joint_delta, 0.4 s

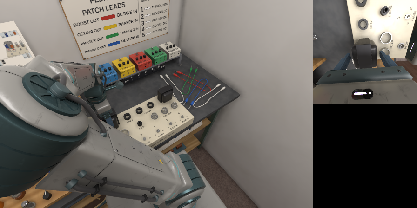R joints -81 30 -79 124 36 55 67, 425 106 138, 1 -1 -100, -100 -6 -1, 90. Torso joints 518. Base. Head -30 50. Camera -9 112 666, 56 -32 -76, -50 -87 0

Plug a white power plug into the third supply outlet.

R492547489358468618608480 B500500500
